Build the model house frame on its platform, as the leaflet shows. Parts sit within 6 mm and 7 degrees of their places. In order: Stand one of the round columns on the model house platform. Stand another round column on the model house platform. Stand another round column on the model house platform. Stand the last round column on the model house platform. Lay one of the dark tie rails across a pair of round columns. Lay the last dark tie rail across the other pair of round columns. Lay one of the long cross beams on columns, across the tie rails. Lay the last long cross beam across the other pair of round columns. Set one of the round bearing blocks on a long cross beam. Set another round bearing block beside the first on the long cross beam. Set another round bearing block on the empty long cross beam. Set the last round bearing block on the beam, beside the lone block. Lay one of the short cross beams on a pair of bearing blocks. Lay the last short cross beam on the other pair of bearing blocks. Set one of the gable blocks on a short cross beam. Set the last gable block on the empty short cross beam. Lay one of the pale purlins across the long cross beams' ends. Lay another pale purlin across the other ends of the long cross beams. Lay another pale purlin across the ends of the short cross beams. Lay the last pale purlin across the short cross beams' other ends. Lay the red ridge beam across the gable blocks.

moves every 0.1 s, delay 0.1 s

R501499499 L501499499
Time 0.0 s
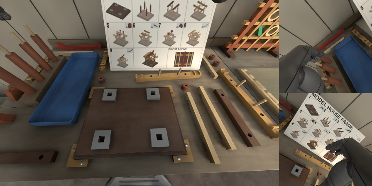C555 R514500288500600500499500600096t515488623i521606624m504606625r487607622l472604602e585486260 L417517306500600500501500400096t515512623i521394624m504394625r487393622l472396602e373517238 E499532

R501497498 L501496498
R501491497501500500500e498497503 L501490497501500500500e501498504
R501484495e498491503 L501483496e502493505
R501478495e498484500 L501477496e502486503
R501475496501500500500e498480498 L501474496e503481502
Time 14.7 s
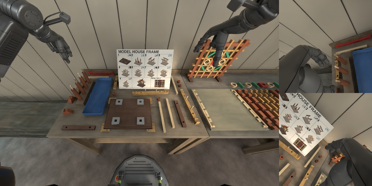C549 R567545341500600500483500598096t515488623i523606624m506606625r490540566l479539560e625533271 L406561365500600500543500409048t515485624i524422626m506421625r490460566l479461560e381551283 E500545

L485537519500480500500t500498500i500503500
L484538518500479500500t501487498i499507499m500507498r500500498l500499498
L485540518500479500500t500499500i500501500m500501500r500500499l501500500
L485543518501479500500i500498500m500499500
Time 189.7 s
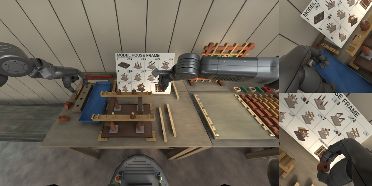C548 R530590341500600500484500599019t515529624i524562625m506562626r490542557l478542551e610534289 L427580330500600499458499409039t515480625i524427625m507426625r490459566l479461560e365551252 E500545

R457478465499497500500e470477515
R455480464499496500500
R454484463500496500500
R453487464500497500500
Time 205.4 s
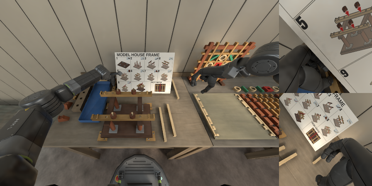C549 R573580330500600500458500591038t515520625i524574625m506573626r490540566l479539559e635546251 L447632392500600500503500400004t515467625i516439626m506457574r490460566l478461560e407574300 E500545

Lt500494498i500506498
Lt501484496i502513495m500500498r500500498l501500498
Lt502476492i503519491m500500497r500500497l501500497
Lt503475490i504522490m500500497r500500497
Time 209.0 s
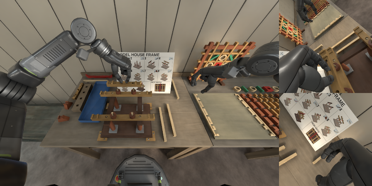C549 R572580330500600500458500591038t515520625i524574625m506573626r490540566l479539559e634545251 L482572333500600500400500499001t518465624i519442626m506455563r490457556l478458551e397552298 E500545

hold
L499499499
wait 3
L498499499
hold
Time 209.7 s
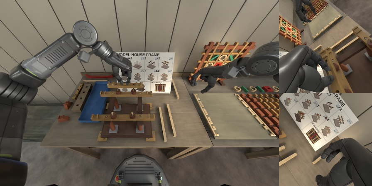C549 R573580330500600500458500591038t515520625i524574625m506573626r490540566l479539559e635545251 L482573333500600500400500500001t518465624i519442626m506455563r490457556l478458551e397553298 E500545

L498499499
hold
hold
L499502500502500499500
L498506501504500498500
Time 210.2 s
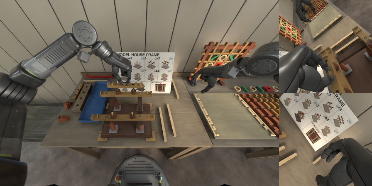C549 R573580330500600500458500591038t515520625i524574625m506573626r490540566l479539559e635545251 L482573333500600500400500500001t518465624i519442626m506455563r490457556l478458551e397553297 E500545

L498508501504500498500
L498507499
L499507499
L499507499
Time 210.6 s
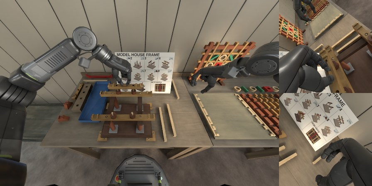C549 R573580330500600500458500591038t515520625i524574625m506573626r490540566l479539559e635545251 L482576334502600504400502500001t518465624i519442626m506455563r490457556l478458551e395555296 E500545

L499506499
L499504499
L499502499
hold
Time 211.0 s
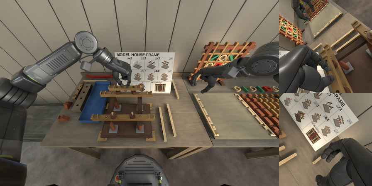C549 R573580330500600500458500591038t515520625i524574625m506573626r490540566l479539559e635545251 L481579334502600504400502500001t518465624i519442626m506455563r490457556l478458551e395556296 E500545

hold
hold
L500504498500500501500
L500507498
L500507498
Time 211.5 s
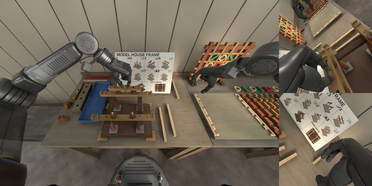C549 R573580330500600500458500591038t515520625i524574625m506573626r490540566l479539559e635545251 L482580334501600504400501500001t518465624i519442626m506455563r490457556l478458551e395557296 E500545

hold
hold
Lt503482494i501519492
Lt501494498i500506498
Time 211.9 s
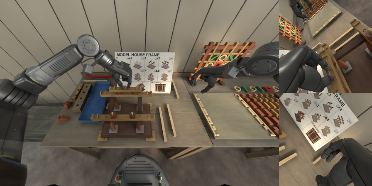C549 R573580330500600500458500591038t515520625i524574625m506573626r490540566l479539559e635545251 L482581334501600504400501500001t518465624i519442626m506455563r490457556l478458551e395557296 E500545

Lt500501500i499500500
Lt499501500i499499500
Lt500502500i500498500
Lt500502500i500498500
Lt499505500i499494500m500500502r500501502l500501501
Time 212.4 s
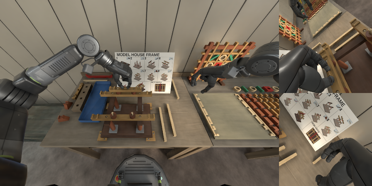C549 R573580330500600500458500591038t515520625i524574625m506573626r490540566l479539559e635545251 L482581334501600504400501500005t518468625i519440626m506455563r490457556l478458551e395557296 E500545

Lt498509500i498488500m500501506
Lt498507500i497487499m500500506r500500505l501502505
Lt497506500i496490499m500500506r500501504l501501503
Li497496499m500500505r500501507l501501506
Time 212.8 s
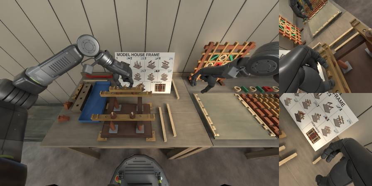C549 R573580330500600500458500591038t515520625i524574625m506573626r490540566l479539559e635545251 L482581334501600504400501500018t517475625i516428625m506456569r490458559l478460554e395557296 E500545

Li499502500m500501504
L499497500i500504501m500500502r500501504l501501504
L499488500t499502500m500500502r500500502
L499478499t499500499r500500501
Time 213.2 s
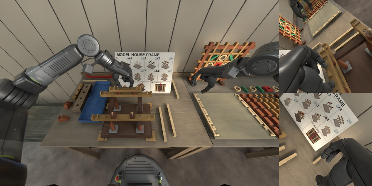C549 R573580330500600500458500591038t515520625i524574625m506573626r490540566l479539559e635545251 L482581334500600504400500500020t515477625i515428626m506456573r490460565l479461559e395557296 E500545

L500473499t500499500
L500476498
L499485499
hold
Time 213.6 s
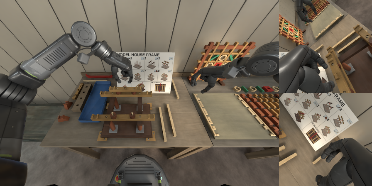C549 R573580330500600500458500591038t515520625i524574625m506573626r490540566l479539559e635545251 L482572334501600504400501500019t514477624i515430626m506457574r490460566l479461559e396554297 E500545

L499498499
hold
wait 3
Lt500503501i501495501m500500504
Lt500514502i500484502m499496521
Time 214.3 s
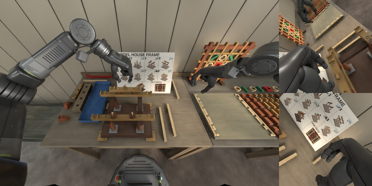C549 R573580330500600500458500591038t515520625i524574625m506573626r490540566l479539559e635545251 L482571334501600504400501500019t515477625i515429626m506457574r490460566l479461559e397553297 E500545

Lt500526500i506473500m498475542
Lt501530498i506474498m498449545
Lt501522496i506481496m500443527
Lt500512497i504491497m502465507
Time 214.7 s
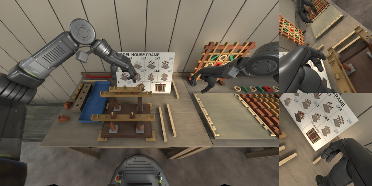C549 R573580330500600500458500591038t515520625i524574625m506573626r490540566l479539559e635545251 L482571334501600504400501500080t515505625i520400626m504422623r490460566l479461559e397553297 E500545

Lm502482500
Lt500501500
hold
Lt500493502i501499500m500502500
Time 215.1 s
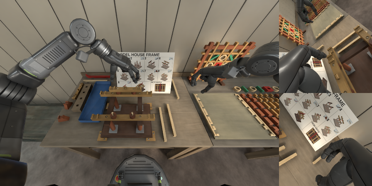C549 R573580330500600500458500591038t515520625i524574625m506573626r490540566l479539559e635545251 L482571334501600504400501500096t515512623i523399626m506394626r490460566l479461559e397553297 E500545

Lt500488502i501505500m500509500
Lt500489501i501509500m500512500
Lt500489500i500509500m500511500
Lt500491499i500509499m500511499
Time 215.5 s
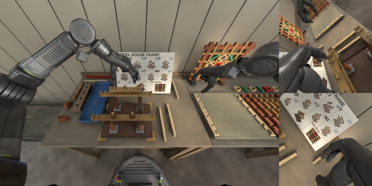C549 R573580330500600500458500591038t515520625i524574625m506573626r490540566l479539559e635545251 L482571334501600504400501500081t515500625i524406626m506404626r490460566l479461559e397553297 E500545

Lt500490500i500509500m500511500
Lt500488500i500510500m500512500
Lt500488500i500511500m500512500
Lt500490500i500511500m500512500
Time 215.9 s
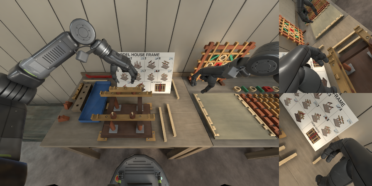C549 R573580330500600500458500591038t515520625i524574625m506573626r490540566l479539559e635545251 L482571334501600504400501500055t515487625i524418626m506418626r490460566l479461559e397553297 E500545

Lt500491500i500511500m500510500
Lt500497499i500503499m500503499
Lt500501500i500502500m500502500
Lt500498500i500502500m500502500
Lt500493499i500505499m500504499r500500499l500500499
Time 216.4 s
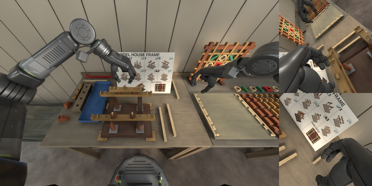C549 R573580330500600500458500591038t515520625i524574625m506573626r490540566l479539559e635545251 L482571334501600504400501500036t515479624i524428625m506428625r490460566l479461559e397553297 E500545

Lt500499500i500502500m500501500r500501500l500499500
Lt500497500i500502500m500502500r500501500
Lt500501501i500499501m500499501r500500501l500500501
Li500499500
Lt500501500
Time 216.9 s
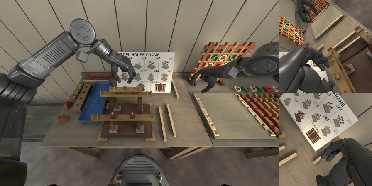C549 R573580330500600500458500591038t515520625i524574625m506573626r490540566l479539559e635545251 L482571334501600504400501500030t515476625i524431626m506430625r490460566l478461560e397553297 E500545

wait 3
Lt509492501i498492500m498505501
Lt510483497i498490501m498509497
Lt510478493i497490501m499509497
Lt508478491i498490500m500509496
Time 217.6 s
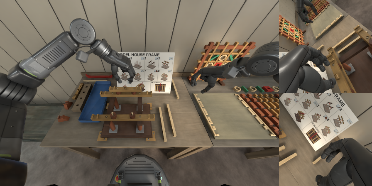C549 R573580330500600500458500591038t515520625i524574625m506573626r490540566l479539559e635545251 L482571334501600504400501500025t522469625i522424626m504435625r490460566l478461560e397553297 E500545

Lt506479489i499490500m501509496
Lt505481487i500490499m500509495
Lt503482486i500493500m500508495
Lt502484485i500495500m500508495
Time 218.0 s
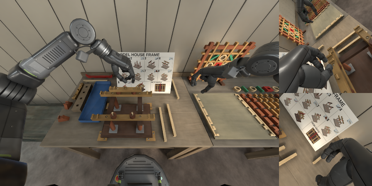C549 R573580330500600500458500591038t515520625i524574625m506573626r490540566l479539559e635545251 L482571334501600504400501500000t530442612i521411626m505446620r490460566l478461560e397553297 E500545

Lt501487488i500497500m500508494
Lt500490492i500496500m500507495
Lt500492494i500496500m501507494
Lt500493496m501507494
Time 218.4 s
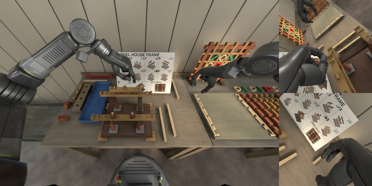C549 R573580330500600500458500591038t515520625i524574625m506573626r490540566l479539559e635545251 L482571334501600504400501500000t532424596i521405626m505456613r490460566l478461560e397553297 E500545

Lt500496495i500496499m500506493
L493502501500499500500t501497493i500496499m500506493
L484506504500496500500t502500497i500496499m500506493
L471511509500493500500t502500498m500505493
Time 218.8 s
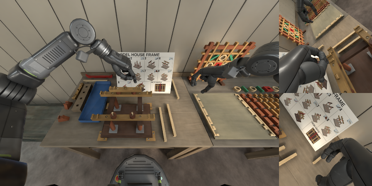C549 R572580330500600500458500591038t515520625i524574625m506573626r490540566l479539559e634545251 L481572334501600504400501500000t533418590i521400625m505464604r490460566l479461560e396553297 E500545

L460514515500490499500t501500498m500505493e476505480
L452517518500487499500t501500498i500499500m500505493
L449518519500484500500t501499498m500503494
L450521516500483500500t501500498i500499500m500501495
